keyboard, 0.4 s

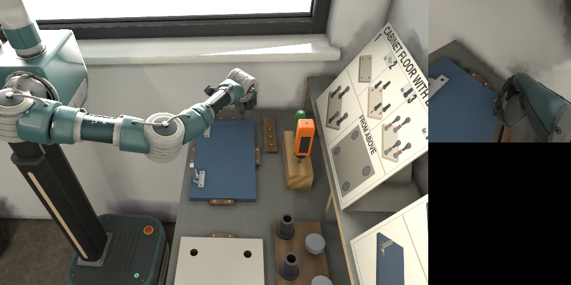R 56 800 941, 10 99 -9, 8 8 99, 0, tips 18 36 106, 19 55 108, 7 44 68, -10 41 60, -21 40 54. Base. Camera 851, -4 70 71, 100 6 0

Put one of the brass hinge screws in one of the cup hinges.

> a34 r3 s2 k1 q17
